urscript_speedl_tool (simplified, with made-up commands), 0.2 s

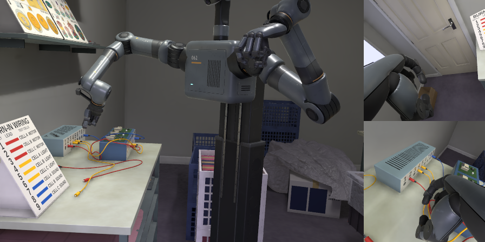R -429 321 1698, -35 93 -10, -11 7 99, 10, tips 17 28 107, 26 65 109, 6 44 75, -13 40 67. L 191 9 1060, -16 98 -12, 80 20 56, 10, tips 18 -28 107, 26 -65 109, 6 -44 75, -13 -40 67. Base. Camera 1307, 1 16 99, 100 -4 0

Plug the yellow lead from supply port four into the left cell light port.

right: speedl(in_tool([-0.027, -0.289, 0.016, 0.18, -0.01, -0.48]), a=5)
right: rq_move(227)
right: set_thumb([0.000, 0.000, 0.000])
right: set_index([0.000, 0.000, 0.000])
right: set_middle([0.000, 0.000, 0.000])
right: set_ring([0.000, 0.000, 0.000])
left: speedl(in_tool([0.000, 0.000, 0.000, 0.00, 0.00, 0.00]), a=5)
left: rq_move(228)
left: set_thumb([0.000, 0.000, 0.000])
left: set_index([0.000, 0.000, 0.000])
left: set_middle([0.000, 0.000, 0.000])
left: set_ring([0.000, 0.000, 0.000])
set_base([0.000, 0.000, 0.00])
